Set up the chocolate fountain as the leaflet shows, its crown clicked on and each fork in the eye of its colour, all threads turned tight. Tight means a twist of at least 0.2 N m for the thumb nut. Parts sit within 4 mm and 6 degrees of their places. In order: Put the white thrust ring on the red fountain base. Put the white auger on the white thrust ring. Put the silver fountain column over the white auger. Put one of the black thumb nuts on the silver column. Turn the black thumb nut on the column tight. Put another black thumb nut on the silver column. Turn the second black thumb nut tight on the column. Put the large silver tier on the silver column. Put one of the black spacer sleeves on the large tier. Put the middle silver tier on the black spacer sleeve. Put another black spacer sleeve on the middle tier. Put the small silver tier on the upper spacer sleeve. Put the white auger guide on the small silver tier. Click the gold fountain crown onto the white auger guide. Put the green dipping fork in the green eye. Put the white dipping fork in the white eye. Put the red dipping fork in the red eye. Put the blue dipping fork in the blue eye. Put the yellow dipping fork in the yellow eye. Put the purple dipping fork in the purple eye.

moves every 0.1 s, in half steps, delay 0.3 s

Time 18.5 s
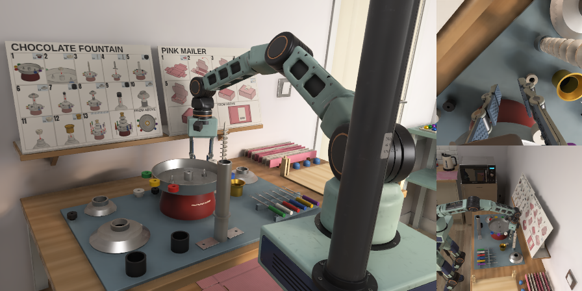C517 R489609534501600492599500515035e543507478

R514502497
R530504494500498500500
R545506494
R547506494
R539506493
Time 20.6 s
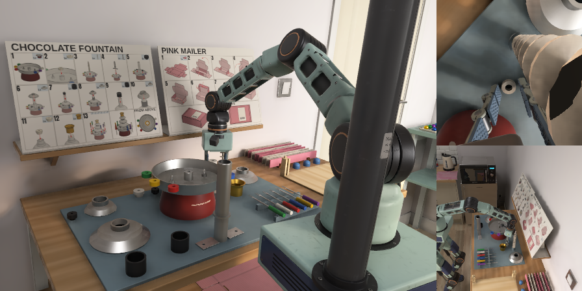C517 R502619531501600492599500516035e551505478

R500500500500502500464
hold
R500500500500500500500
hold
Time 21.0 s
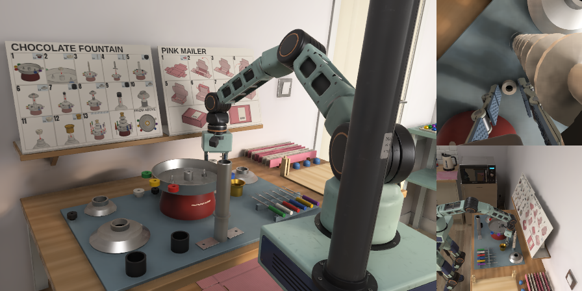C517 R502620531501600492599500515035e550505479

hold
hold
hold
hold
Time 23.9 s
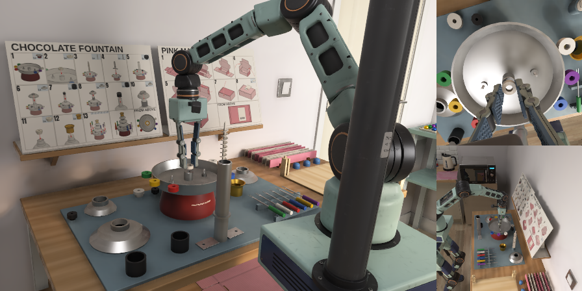C517 R482587499504600493581501558024e547481461

hold
R500506500
R497512501
R497514501
R497512501
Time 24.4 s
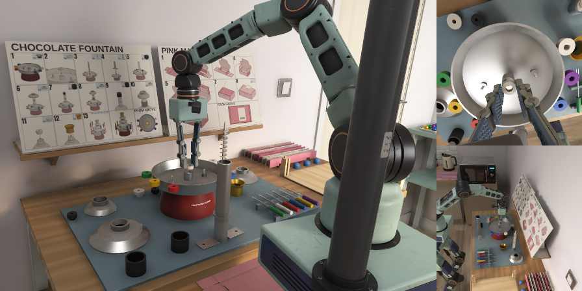C517 R482587499504600493581501558024e546482461

R500508500
hold
R500504500
R500504500500500500515
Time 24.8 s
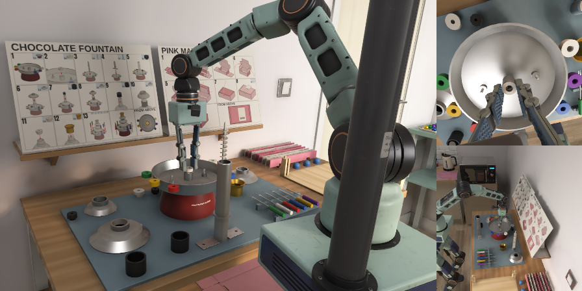C517 R481590500504600493581500558024e546483462

hold
hold
hold
hold
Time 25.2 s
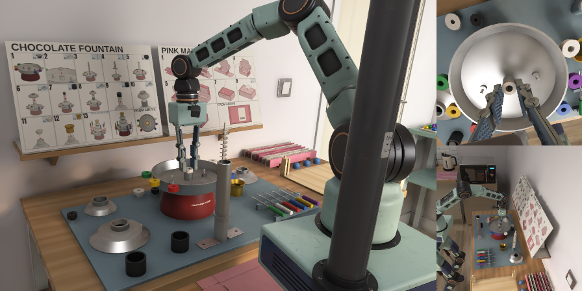C517 R481590500504600493581501558027e546483462

R500500500
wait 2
R500484500
R499466502502500501506
R505454508503500503500
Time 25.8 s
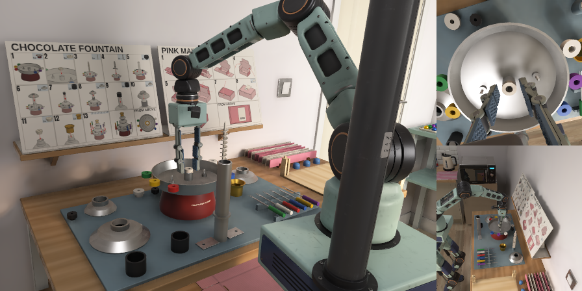C517 R481590499504600493581501558039e546483462

R516452519509500505500
R544468542518500513500
R566488563527500519500e572458467
R583504581523500517500
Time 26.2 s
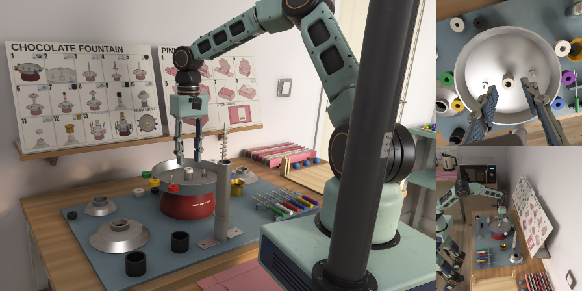C517 R482583501503600495581501558045e547480460

R584514589517500513500
R582522593514500509500
R580522593514500509500
R575518584522500515500
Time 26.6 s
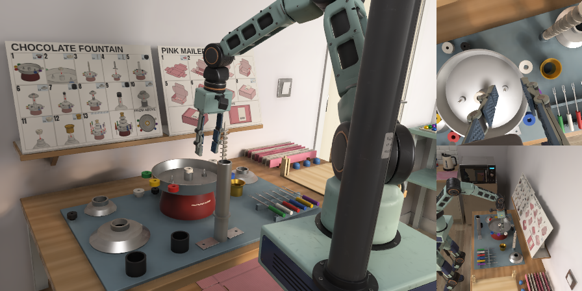C517 R497581515491599512581501558045e560473454

R566514570531500520500
R541514543525500518500
R513516522515500510500
R496516511509500504500
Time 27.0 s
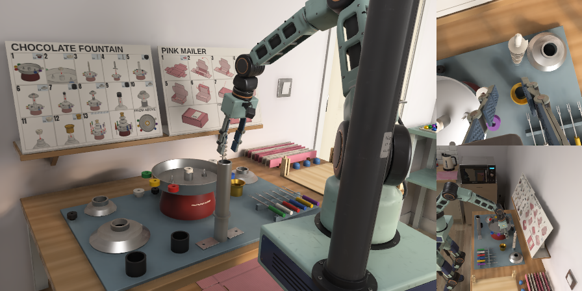C517 R513586534481595525581501558045e571474457

R494510504504500501500
hold
R500502500
hold
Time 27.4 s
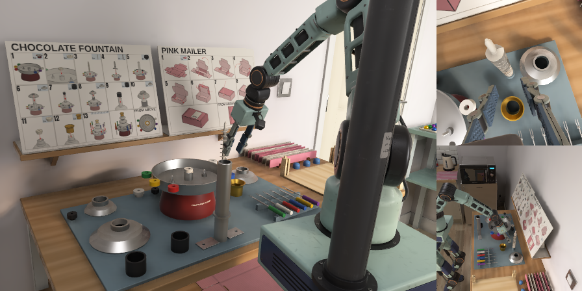C517 R516589539475590535581500559045e576474456

hold
hold
R491506512
R483510523
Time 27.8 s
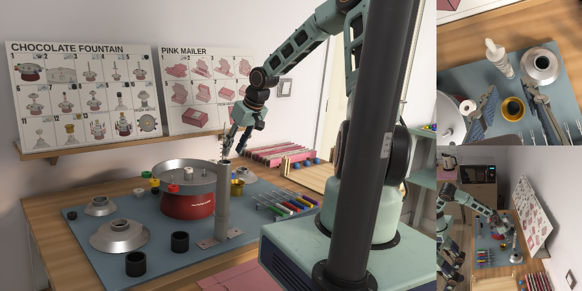C517 R516589539475590535581500559045e576474456

R475516533e491528531
R474514535
R477512532
R482510525
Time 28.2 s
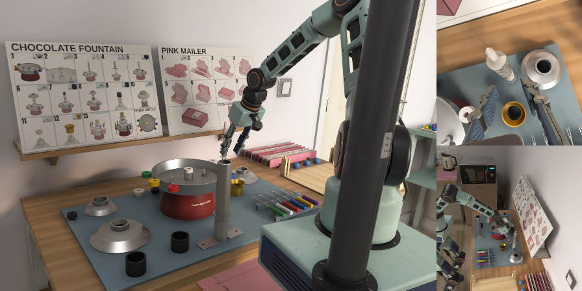C517 R514591542475590535581500559045e575476459

R489506517
R494502511
R497502503
hold
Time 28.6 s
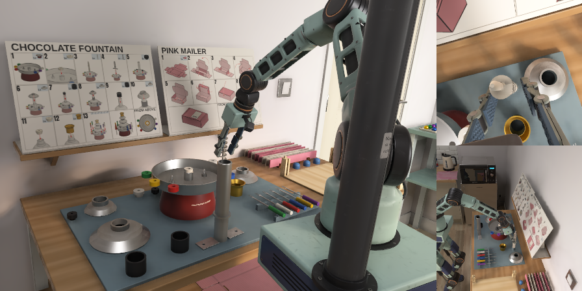C517 R509593548475590534581500559045e572482465

hold
hold
R499500502500500500460
R499500502500500500460
R500500500500500500460
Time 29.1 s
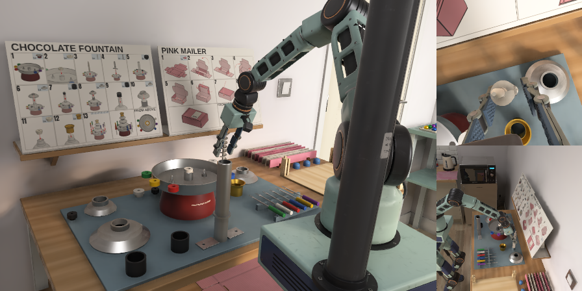C517 R508593549475590535581500559045e571483465

R500500500500500500463
hold
R500500500
hold
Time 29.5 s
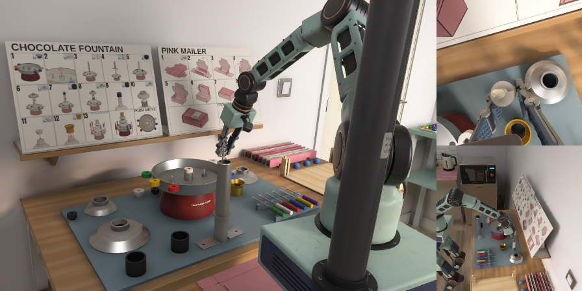C517 R508594549475590535581500559024e571483466

hold
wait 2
R500484500
R500464500
R501440498
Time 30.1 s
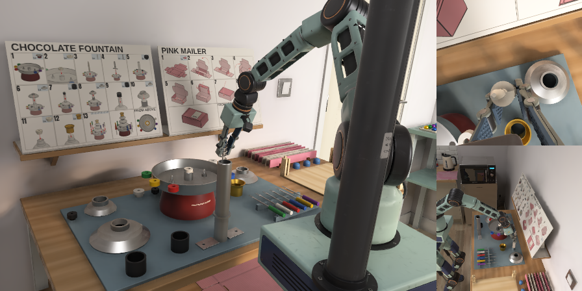C517 R508594549475590535581500559023e571483466

R498424495
R487416484
R473418469
R459422446
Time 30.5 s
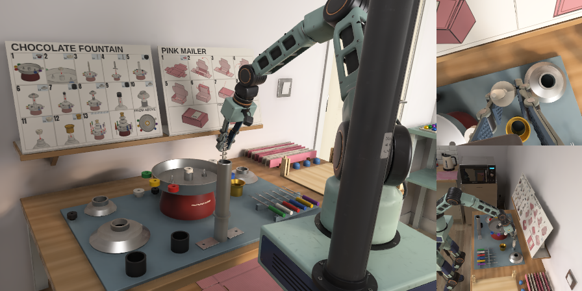C517 R508584549475590535581500558023e573479461

R447428424e483454442
R445440413
R451448404
R454458395499500502500
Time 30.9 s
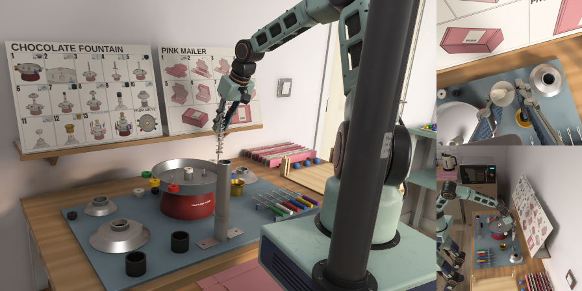C517 R502567541475590535581500558023e570469450

R458466390
R459470395
R457474405498500499500
R464498426
